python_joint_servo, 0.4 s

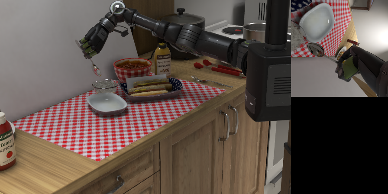R joints 93 51 122 30 100 76 47, 643 -428 194, 78 -25 -58, 11 96 -27, 0, tips 18 40 96, 23 55 95, 7 50 61, -12 48 55, -26 46 51. Torso joints 777. Camera 566 1370 712, -8 -93 -36, -100 10 -2
arm.servo_j([1.628, 0.882, 2.137, 0.516, 1.747, 1.327, 0.825])
arm.gripper.move(0.000)
arm.move_thumb(0.018, 0.040, 0.096)
arm.move_index(0.023, 0.055, 0.095)
arm.move_middle(0.007, 0.050, 0.061)
arm.move_ring(-0.012, 0.048, 0.055)
arm.move_little(-0.026, 0.046, 0.051)
torso.move(0.777)

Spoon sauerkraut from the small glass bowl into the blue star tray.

arm.servo_j([1.491, 1.019, 2.236, 0.674, 1.899, 1.279, 0.777])
arm.move_thumb(0.022, 0.058, 0.083)
arm.move_index(0.027, 0.040, 0.082)
arm.move_middle(0.006, 0.050, 0.062)
arm.move_little(-0.025, 0.046, 0.051)
